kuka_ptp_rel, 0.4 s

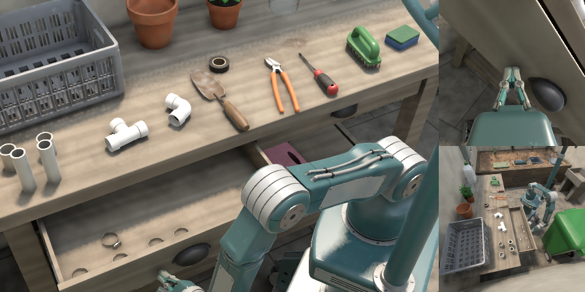R joints -61 63 104 86 -74 122, 426 331 29, 90 -36 -25, -10 -73 68, 0. Base. Camera 6 901 1181, 31 -63 -71, -89 -45 1

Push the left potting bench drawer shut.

PTP_REL {A1 6.60, A2 -0.07, A3 0.52, A4 -6.58, A5 1.32, A6 0.52}
SET_base({forward -0.3, left 0.3, turn_left 0.06})
